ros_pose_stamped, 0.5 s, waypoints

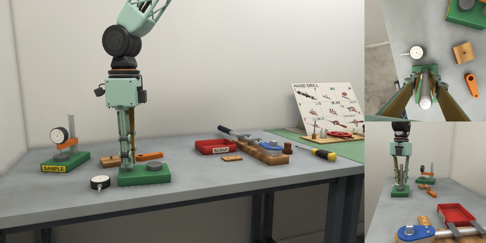R 778 -479 70, 0 0 -100, -32 -95 0, 29. Camera 835 293 317, -28 -94 -18, -96 29 -1
pose: {position: {x: 0.7776, y: -0.4793, z: 0.0698}, orientation: {x: -0.987, y: 0.161, z: 0.001, w: 0.000}}
gripper: {position: 0.0293}

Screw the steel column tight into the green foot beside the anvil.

pose: {position: {x: 0.7788, y: -0.4796, z: 0.0698}, orientation: {x: -0.982, y: 0.188, z: -0.001, w: 0.000}}
gripper: {position: 0.0563}
